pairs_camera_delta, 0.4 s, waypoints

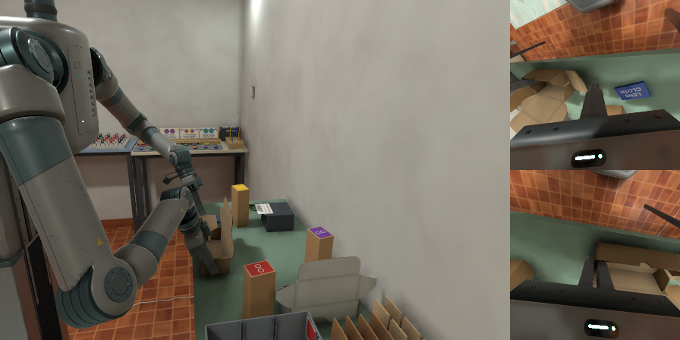R -128 301 961, 32 84 43, -24 -36 90, 7. L -198 187 1227, 39 91 -12, -8 16 98, 0. Base. Camera 619, 3 -95 -31

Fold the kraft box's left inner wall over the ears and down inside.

R: position x=-1 y=-1 z=+2 rotation rx=-2.7 ry=-0.3 rz=-0.9 grip=-7 | L: position x=+7 y=-22 z=-52 rotation rx=-0.2 ry=+0.2 rz=+0.0 | base forward=+0 left=+0 turn_left=+0.0
